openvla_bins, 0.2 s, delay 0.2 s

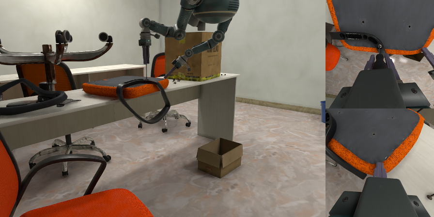R 21 -221 1812, -70 70 17, -2 -25 97, 0. L -101 -288 1591, 2 97 25, 37 -24 90, 30. Camera 1075, -1 -97 -25

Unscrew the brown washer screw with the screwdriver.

128 128 128 128 128 128 0 128 128 128 126 43 106 1
